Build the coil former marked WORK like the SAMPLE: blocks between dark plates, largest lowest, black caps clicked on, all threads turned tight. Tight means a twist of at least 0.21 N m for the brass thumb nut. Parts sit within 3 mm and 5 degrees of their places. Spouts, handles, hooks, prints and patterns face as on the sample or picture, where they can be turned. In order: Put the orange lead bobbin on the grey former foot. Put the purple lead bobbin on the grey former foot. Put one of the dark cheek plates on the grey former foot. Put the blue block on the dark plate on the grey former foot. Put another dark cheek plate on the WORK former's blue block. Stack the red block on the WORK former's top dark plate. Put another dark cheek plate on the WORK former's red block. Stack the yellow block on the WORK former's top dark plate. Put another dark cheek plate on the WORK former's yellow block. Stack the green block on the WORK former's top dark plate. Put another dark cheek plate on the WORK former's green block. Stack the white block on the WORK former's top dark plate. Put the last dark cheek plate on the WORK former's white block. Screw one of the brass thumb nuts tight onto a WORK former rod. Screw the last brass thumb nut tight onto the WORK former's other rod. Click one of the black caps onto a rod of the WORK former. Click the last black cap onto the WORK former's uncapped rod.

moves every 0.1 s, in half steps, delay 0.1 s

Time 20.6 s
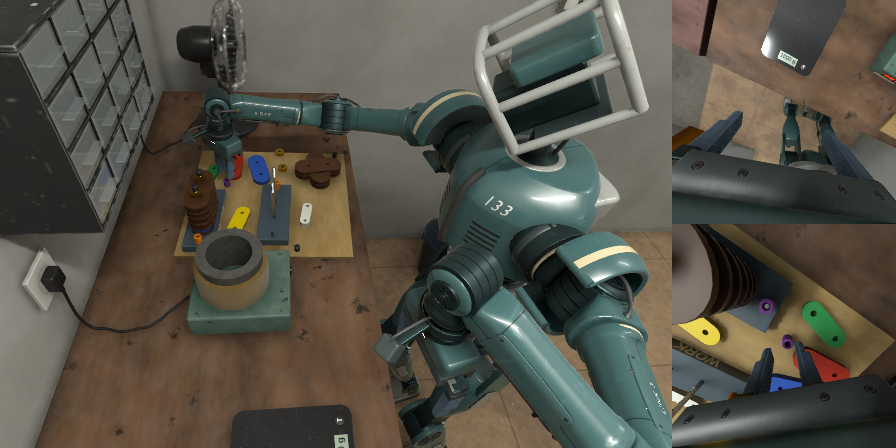C546 R437700482501600500427501569030e510655493 L540645317500600500470500595110e589618268

hold
hold
hold
R499510503
R499522503
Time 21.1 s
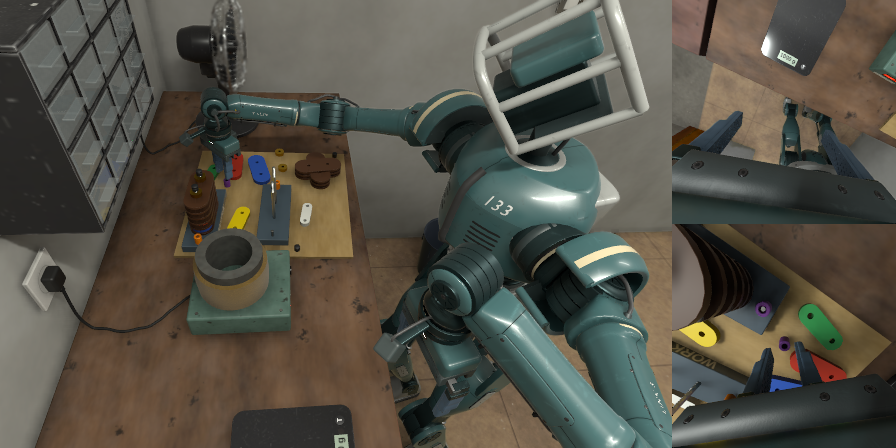C546 R437700482500600500427500569030e510655493 L540645317500600500470500595110e589618268

R501530502
R500530500
R500528500
R500522500
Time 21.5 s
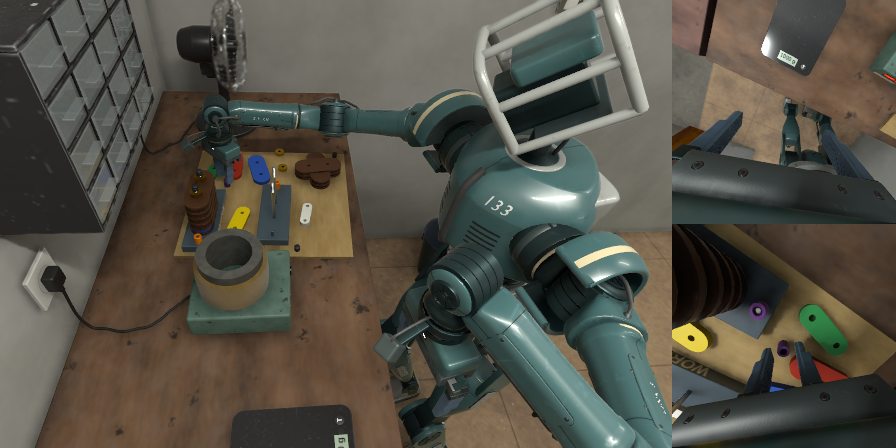C546 R437706483500600500427500569030e511657493 L540645317500600500470500595110e589618268

R500514500
hold
hold
R500498500500500500470
